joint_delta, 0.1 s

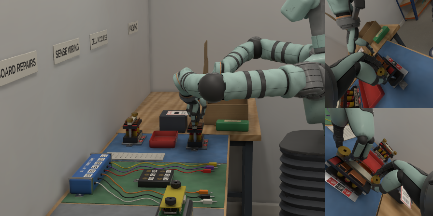R joints 103 44 -88 105 79 -77 103, 543 -14 104, -1 0 -100, 97 23 -1, 20, tips 12 24 105, 20 56 105, 6 55 105. L joints 85 59 -70 99 123 -63 -14, 517 90 105, 0 1 -100, -14 99 1, 20, tips 13 -24 105, 20 -57 106, 5 -56 105. Torso joints 188. Base. Camera -159 1972 588, 39 -90 -21, -92 -39 -2

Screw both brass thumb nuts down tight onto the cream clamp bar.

R492508509504497514465502t500499500i499501500m500501500 L503506493513479521530503t500502500i500500500m500498500 B500500500
